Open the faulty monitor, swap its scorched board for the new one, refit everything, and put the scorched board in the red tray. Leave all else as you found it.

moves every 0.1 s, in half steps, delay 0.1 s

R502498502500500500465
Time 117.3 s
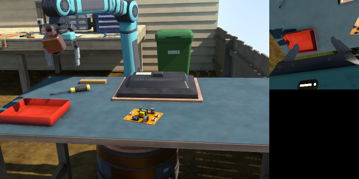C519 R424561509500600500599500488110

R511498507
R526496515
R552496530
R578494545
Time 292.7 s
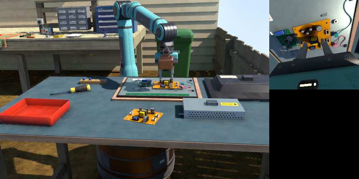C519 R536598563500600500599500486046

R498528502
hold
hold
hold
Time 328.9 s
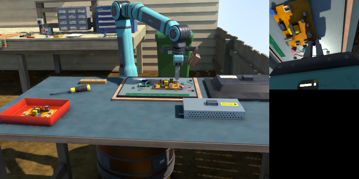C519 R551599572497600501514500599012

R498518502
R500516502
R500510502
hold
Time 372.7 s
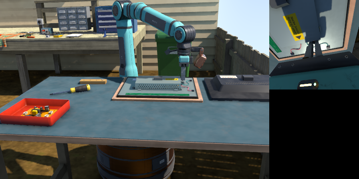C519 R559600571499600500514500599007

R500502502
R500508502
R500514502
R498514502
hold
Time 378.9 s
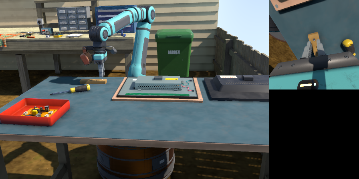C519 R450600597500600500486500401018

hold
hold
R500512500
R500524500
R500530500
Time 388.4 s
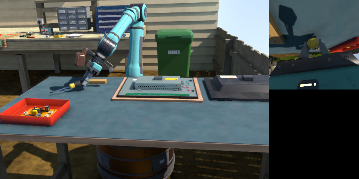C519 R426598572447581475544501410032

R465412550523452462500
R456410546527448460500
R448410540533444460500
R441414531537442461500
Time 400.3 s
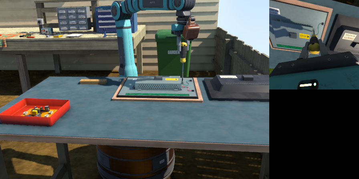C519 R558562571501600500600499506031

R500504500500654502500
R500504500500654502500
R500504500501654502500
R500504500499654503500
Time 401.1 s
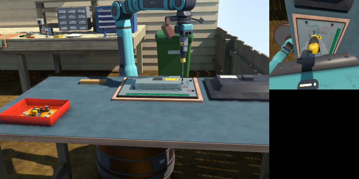C519 R559562571500600499496499400031

R498504500502646502500
R498504500500608502500
hold
R498504501500526500500
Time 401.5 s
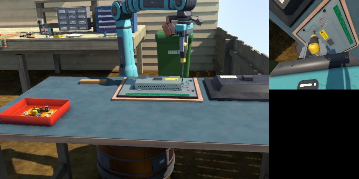C519 R559562570500600499437499422031

hold
hold
hold
R500496503500494500500
R500488503500480500500
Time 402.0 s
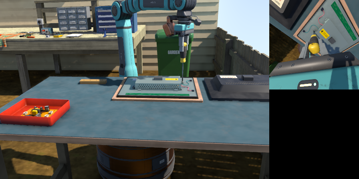C519 R559562570500600500434500425031

R500486503500442500500
R498488504500404500500
R499492506500374500500
R500496504498362501500
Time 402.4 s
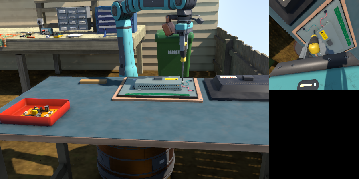C519 R559561570500600500463500407031

R499496504498358501500
R498498504498356500500
R498498504500356500500
R497498503500356500500
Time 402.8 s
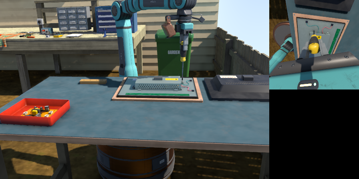C519 R559561571500600499538499408031

R498498504500356500500
R497498503500356500500
R497498505500354500500
R497496504500354500500
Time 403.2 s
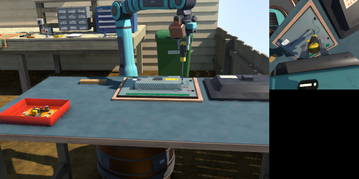C519 R558561571500600500593500462031

R497496503499354498500
R496496502500356498500
R496498502500356498500
R496498501500356500500
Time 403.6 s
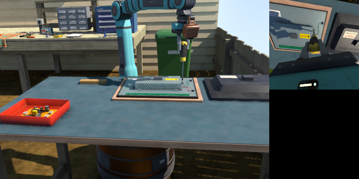C519 R558561571501600500592499540031

R497498501500354500500
R497498500500354500500
R498498501500354500500
R498498501500354500500
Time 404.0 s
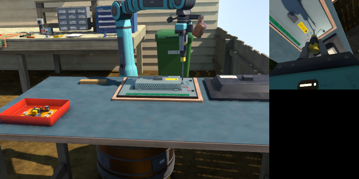C519 R558561571500600500535500594031

R498498501500356500500
R498496500500356500500
R500496500500356500500
R500498500500362500500
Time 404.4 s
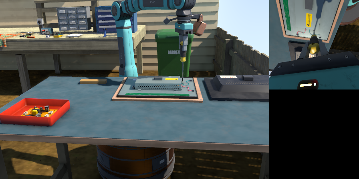C519 R558561571500600500458500591031

R500504500502406501500
R499510501501462501500
R498510501500534500500
R498506504500588500500
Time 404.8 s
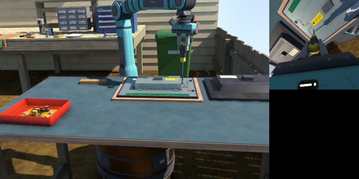C519 R558562570500600501421499562031

R498502504500624500500
R499502504500638500500
R498502503500644500500
R499502504500646500500
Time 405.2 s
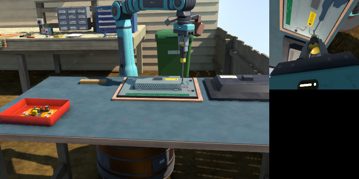C519 R558562571500600501473499596031

R499502504500648500500
R500502504500648500500
R501502504498648500500
R500502504498648501500
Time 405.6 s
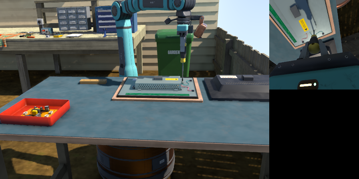C519 R558562571501600501550499587031

R501502504498646501500
R500502503499646501500
R501502503499646502500
R501502503499648502500
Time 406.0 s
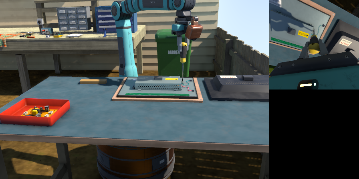C519 R558562571501600500597499525031

R500502502500648502500
R500502500500648502500
R500502500500648502500
R500502500501648502500
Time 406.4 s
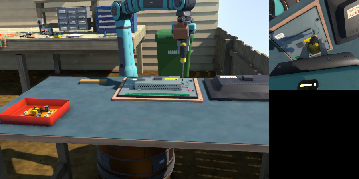C519 R559562571501600500585499448031

R500502500500646503500
R499502501499646501500
R499502502499646502500
R497502501499648502500
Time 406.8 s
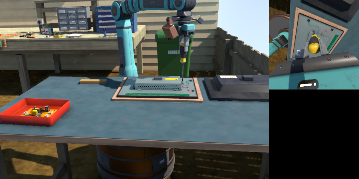C519 R559562571500600499523499403031

R498502500500648500500
R498502500502640500500
R498502501501602502500
R498502501501560502500
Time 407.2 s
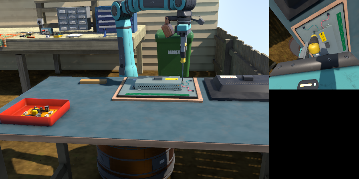C519 R559562570500600499448500415031

hold
hold
hold
hold
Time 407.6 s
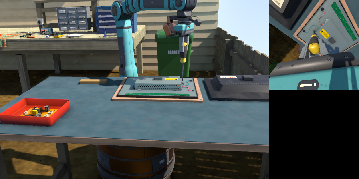C519 R559562570500600500434500425031

R498494504500494500500
R498488504500480500500
R498486504500442500500
R498488504500404500500
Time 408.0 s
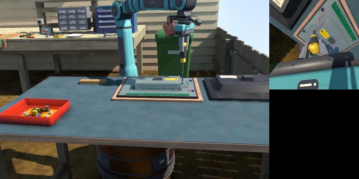C519 R559562570500600500439500421031

R500494503500374500500
R500496504500362500500
R499496504498358501500
R498496504498356500500
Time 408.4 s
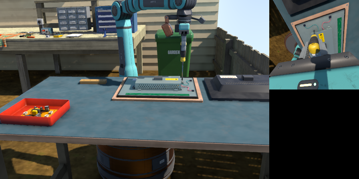C519 R559561571500600500500500400031

R498498504498356500500
R499498504500354500500
R498498504500354500500
R497498503500354500500
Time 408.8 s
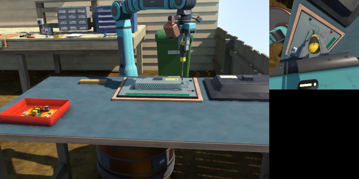C519 R559561571500600499571500430031

R497498503500356500500
R497498504500356500500
R497498503500356500500
R496496502500354498500
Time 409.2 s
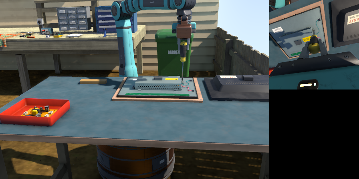C519 R558561571500600500600500501031

R496496502500354498500
R496496501501354498500
R497498501500356500500
R497498500500356500500
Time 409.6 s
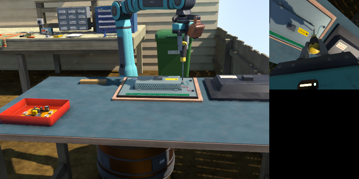C519 R558561571501600500569499573031

R498498501500356500500
R498498501500354500500
R498498501500354500500
R498498500500354500500
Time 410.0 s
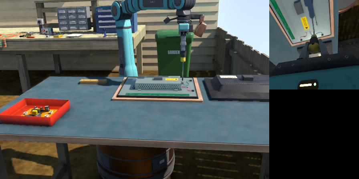C519 R558561571500600500496500600031

R500498500500356500500
R500498500500364500500
R500504500500406500500
R499508501501462501500
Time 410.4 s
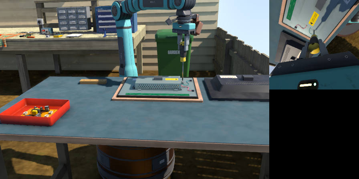C519 R558561570500600500428500569031

R498508504501534502500
R498504504500588500500
R498502504498624501500
R499502504500638500500
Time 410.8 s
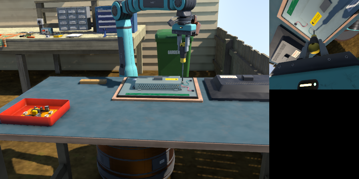C519 R558562571500600501439499579031

R498502503500644500500
R499502504500646500500
R499502504498646500500
R500502504498648500500
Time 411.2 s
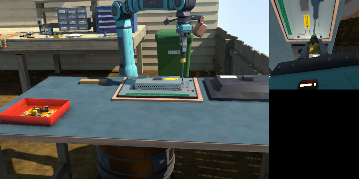C519 R558562571500600501512499599031

R501502504498648500500
R499502503498648501500
R500502503498646501500
R500502503499646501500
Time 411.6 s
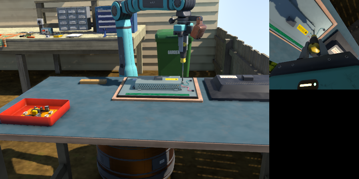C519 R558562571501600500580499560031

R501502503499646502500
R501502503499648502500
R500502502500648502500
R500502500500648502500
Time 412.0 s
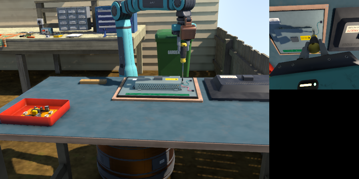C519 R558562571501600500599499485031

R500502500500646502500
R500502500501646502500
R500502500500646503500
R499502501500646503500
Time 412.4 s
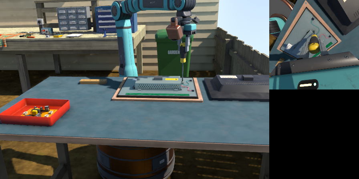C519 R559562571501600500559499419031

R499502502499646502500
R497502501499648502500
R498502500500648500500
R498502500502640500500
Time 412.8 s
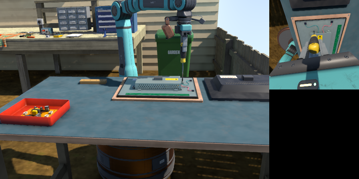C519 R559562571500600499483499401031

R498502501501602502500
R498502501501560502500
hold
hold
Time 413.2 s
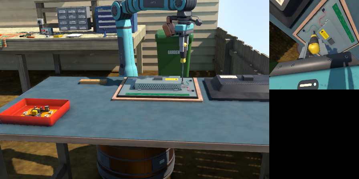C519 R559562570500600500435499424031

hold
hold
R498494504500492500500
R498488504500478500500
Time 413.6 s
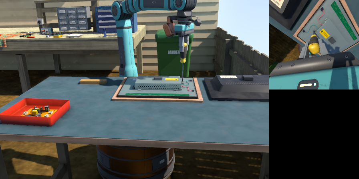C519 R559562570500600500434500425031

R498486504500442500500
R499488506500404500500
R501494504500376500500
R500496504500362500500
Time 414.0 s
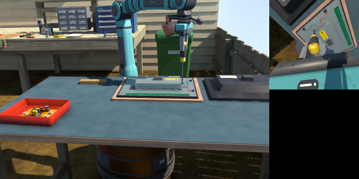C519 R559561571500600500462500407031

R499496504500358500500
R498496504498356500500
R498498504498356500500
R497498503498354499500
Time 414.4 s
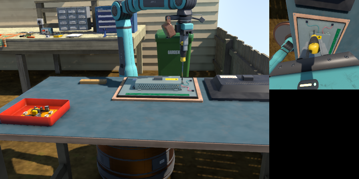C519 R559561571500600500538500408031

R498498504500354500500
R497498503500354500500
R497498503500356500500
R497498504500356500500
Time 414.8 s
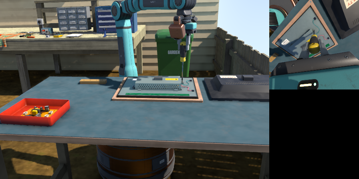C519 R558561571500600499593500463031

R497498503500356500500
R496496502500354500500
R496496502500354498500
R496496501501354498500
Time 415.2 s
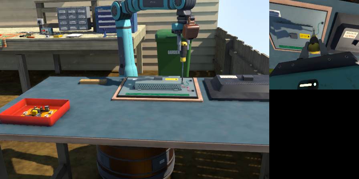C519 R558561571500600500592500540031

R497498501500356500500
R497498500500356500500
R498498501500354500500
R498498501500354500500
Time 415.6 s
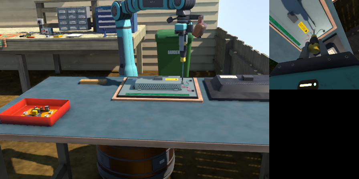C519 R558561571500600500536500593031

R498498501500354500500
R498498500500356500500
R500498500502356500500
R500498500502364501500
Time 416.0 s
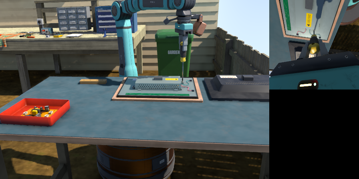C519 R558561571500600500458500591031

R500504500500406500500
R499508501500462500500
R498508504500534500500
R498504504500588500500
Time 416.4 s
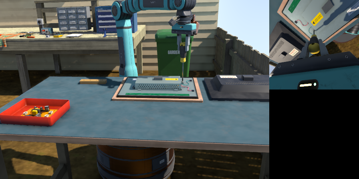C519 R558562570500600501421500562031

R498502504500622500500
R499502504500638500500
R498502503500644500500
R499502504500646500500
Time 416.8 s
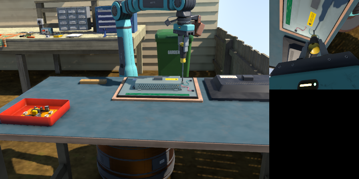C519 R558562571500600501473499596031

R499502504500648500500
R500502504500648502500
R501502504500648502500
R500502504498646501500
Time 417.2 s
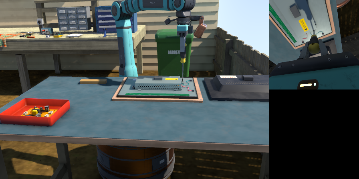C519 R558562571501600501550499587031

R500502503498646501500
R500502503499646501500
R501502503499648502500
R501502503499648502500
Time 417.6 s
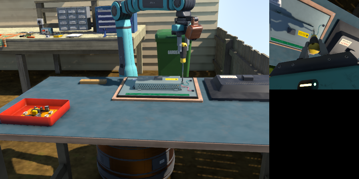C519 R558562571501600500597499525031

R500502502500648502500
R500502500500648502500
R500502500500646502500
R500502500501646502500
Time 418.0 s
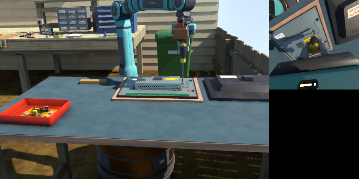C519 R558562571501600500585499448031

R500502500501646502500
R499502501499648501500
R499502502499648502500
R499502502499648502500
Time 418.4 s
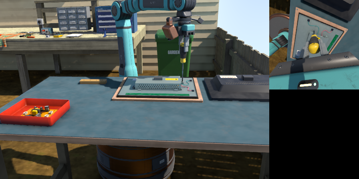C519 R559563571500600499523499403031

R498502500502646500500
R498502500502640500500
R498502501500602500500
R499502503501560502500
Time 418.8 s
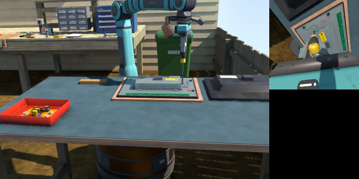C519 R559563570500600500448500415031

hold
hold
hold
R497502503500502500500
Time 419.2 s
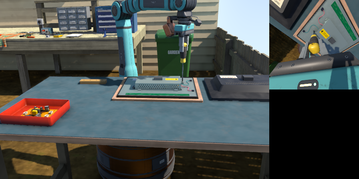C519 R559563570500600500434499425031

hold
hold
R500494503500492500500
R500488503501480502500
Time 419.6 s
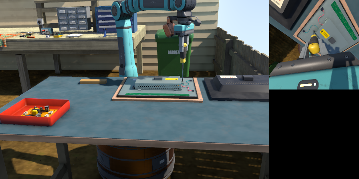C519 R558563570500600500434500425031

R500486503501442502500
R498488504500404500500
R501494504500374500500
R500496504499362498500
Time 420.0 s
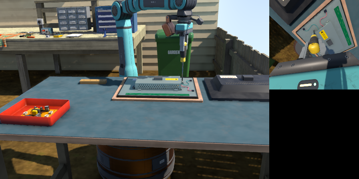C519 R559561571500600500462500407031

R499498504498358501500
R498498504498356500500
R498496504498356500500
R497496503500356500500
